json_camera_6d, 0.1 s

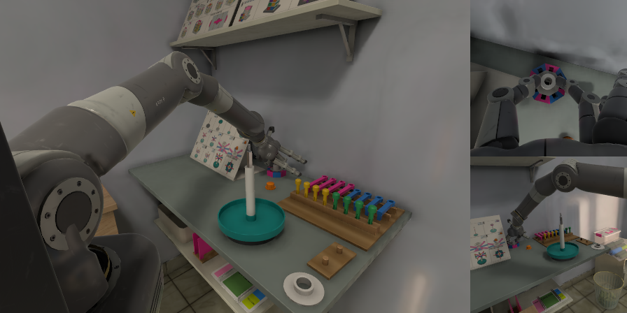R 183 35 1086, 46 55 70, 78 13 -62, 25, tips 0 -26 175, 30 124 157, 0 22 178, -30 121 161. Base. Camera 444, -4 -94 -33
{"arm": {"position": [0.183, 0.035, 1.086], "rotation": [0.431, -0.827, 0.361, 0.775, 0.135, -0.617], "gripper": 0.025, "thumb": [0.000, -0.026, 0.175], "index": [0.030, 0.124, 0.157], "middle": [0.000, 0.022, 0.178], "ring": [-0.030, 0.121, 0.161]}, "base": [0.000, 0.000, 0.000]}

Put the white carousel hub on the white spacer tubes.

{"arm": {"position": [0.183, 0.035, 1.086], "rotation": [0.431, -0.827, 0.361, 0.775, 0.135, -0.617], "gripper": 0.006, "thumb": [0.000, 0.000, 0.164], "index": [0.030, 0.117, 0.163], "middle": [0.000, -0.017, 0.157], "ring": [-0.030, 0.116, 0.165]}, "base": [0.000, 0.000, 0.000]}
